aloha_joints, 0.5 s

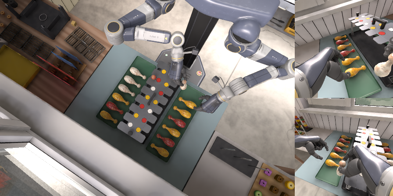R joints 16 92 -88 127 45 -78 129, 352 93 179, 0 57 -82, 100 0 0, 10, tips 16 28 125, 15 61 126, 7 45 65, -10 42 58, -22 41 53. L joints 91 79 -88 127 77 -56 44, 399 221 132, -1 -41 -91, -100 0 1, 28, tips 15 -17 125, 16 -76 126, 6 -44 74, -10 -40 66, -21 -40 59. Torso joints 510. Base. Camera 706 85 1135, -18 -12 -98, -52 85 0
[1.596, 1.371, -1.537, 2.217, 1.342, -0.971, 0.771, 0.30, 0.015, -0.017, 0.125, 0.016, -0.076, 0.126, 0.006, -0.044, 0.074, -0.010, -0.040, 0.066, -0.021, -0.040, 0.059, 0.278, 1.604, -1.539, 2.218, 0.777, -1.363, 2.244, 0.10, 0.016, 0.028, 0.125, 0.015, 0.061, 0.126, 0.007, 0.045, 0.065, -0.010, 0.042, 0.058, -0.022, 0.041, 0.053, 0.510, 0.000, 0.000, 0.000]

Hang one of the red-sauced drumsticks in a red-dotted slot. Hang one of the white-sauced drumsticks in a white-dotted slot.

[1.595, 1.372, -1.537, 2.217, 1.341, -0.971, 0.772, 0.29, 0.015, -0.016, 0.125, 0.015, -0.076, 0.126, 0.006, -0.043, 0.074, -0.010, -0.040, 0.065, -0.021, -0.040, 0.059, 0.359, 1.592, -1.536, 2.265, 0.776, -1.343, 2.215, 0.00, 0.016, 0.035, 0.123, 0.016, 0.053, 0.124, 0.007, 0.045, 0.065, -0.010, 0.042, 0.058, -0.021, 0.041, 0.053, 0.510, 0.000, 0.000, 0.000]
